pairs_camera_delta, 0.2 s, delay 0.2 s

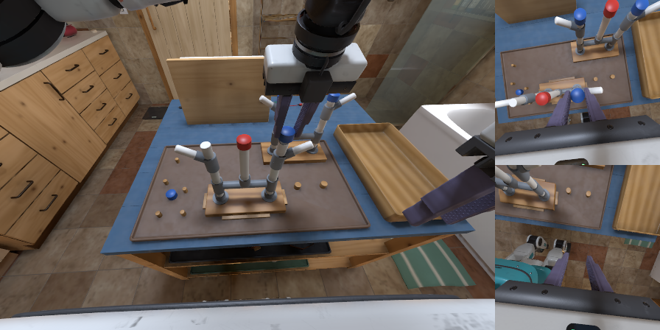R 282 76 251, 0 64 76, 100 -4 3, 45. L 88 -77 366, -1 42 91, 100 -4 3, 34. Base. Head -2 50. Camera 544, 0 -64 -77

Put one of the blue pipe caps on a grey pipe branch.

R: position x=+0 y=+0 z=+0 | L: position x=-1 y=+4 z=+7 rotation rx=+0.1 ry=+0.0 rz=+0.1 grip=-34
